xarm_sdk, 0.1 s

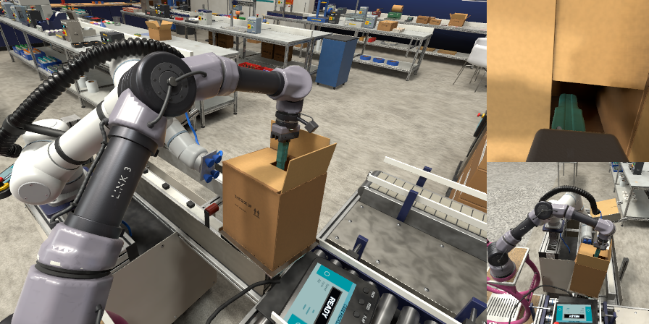R 869 -29 1161, -17 -10 -98, 97 -16 -16, 0. Camera 272 -387 1634, 64 54 -55, 66 -75 4
arm.set_servo_cartesian([868.9, -29.1, 1161.4, -170.8, 7.0, 81.7])
arm.set_gripper_position(0)

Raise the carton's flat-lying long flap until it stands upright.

arm.set_servo_cartesian([856.2, -30.9, 1133.6, -164.7, 6.9, 81.9])
